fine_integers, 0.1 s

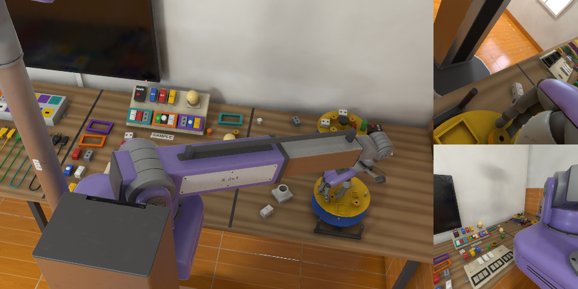R 367 -485 100, 0 0 -100, -33 94 0, 23, tips 15 28 122, 24 67 123, 6 64 123, -9 31 78, -18 32 70. Base. Camera -623 -305 1312, 68 13 -72, 19 -98 0
36676,-48496,10032,-5332,30925,-26,2254,1506,2803,12169,2382,6686,12271,600,6429,12284,-880,3141,7841,-1827,3222,7007,0,0,0

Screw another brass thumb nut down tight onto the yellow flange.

36678,-48451,10061,-4657,31036,-17,1973,1508,2698,12156,2382,6447,12270,600,5929,12284,-892,3054,7710,-1794,3268,7032,6,11,0
